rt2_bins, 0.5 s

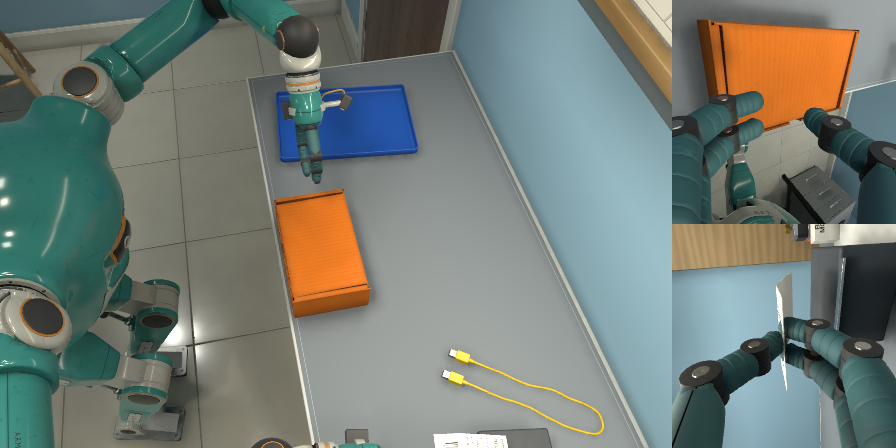R 687 -422 146, 99 1 -13, -14 1 -99, 0, tips 0 -7 144, 12 4 145, -12 4 146. L 520 86 165, 10 -54 -83, 14 -82 55, 30, tips 0 24 145, 12 -23 146, -12 -23 146. Base. Camera 524 -587 991, 3 56 -83, 100 -4 1

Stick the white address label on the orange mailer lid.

0 128 128 128 128 128 128 255 128 128 128 128 128 128 128 128 128 128 128 128 128 128 128 195 128 128 128 128 128 128 128 128 128 112 113 128
